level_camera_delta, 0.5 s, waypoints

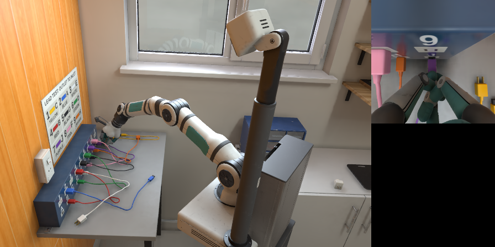R -411 908 1384, -54 84 0, 68 44 59, 11, tips 0 24 108, -23 9 81, 3 7 139, 4 -8 128, -10 -1 139. Base. Camera 944, 3 48 88, 100 -5 0

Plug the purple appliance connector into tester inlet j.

R475496499500500501509t500504492i503498513m491483486r505496494l520505485 B500500500
